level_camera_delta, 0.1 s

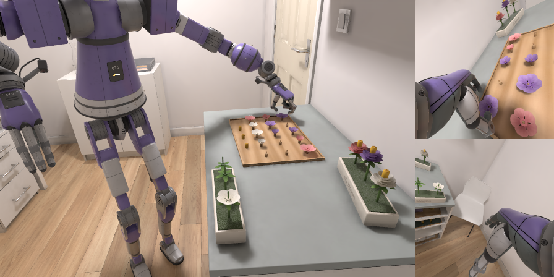R -377 269 485, 0 100 0, 61 0 -79, 96, tips 15 -12 123, 21 106 124, 4 106 125, -13 107 122. L 327 497 1151, 0 100 -1, -77 0 64, 33, tips 16 -14 109, 15 -80 110, 7 -43 74, -10 -40 66. Base. Camera 542, -3 47 88, 100 6 0

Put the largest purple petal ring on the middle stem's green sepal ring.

R500500500 L504507510501499499499t500500500i500501500m500500500r500500500
